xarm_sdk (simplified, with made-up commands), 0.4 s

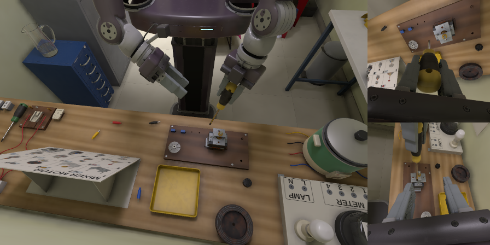R 397 21 335, 22 75 -62, 93 4 38, 50. L 385 153 304, 13 -24 -96, 51 85 -14, 33. Base. Camera 738 89 738, -49 -10 -87, -14 99 -4
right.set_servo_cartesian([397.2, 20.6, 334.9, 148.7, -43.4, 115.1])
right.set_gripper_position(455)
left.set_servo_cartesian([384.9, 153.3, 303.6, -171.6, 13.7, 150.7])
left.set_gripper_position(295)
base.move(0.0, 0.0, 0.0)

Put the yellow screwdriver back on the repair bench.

right.set_servo_cartesian([398.0, 21.1, 334.7, 148.7, -43.4, 115.1])
left.set_servo_cartesian([386.4, 133.7, 312.6, -155.9, 8.0, 190.6])
left.set_gripper_position(1)
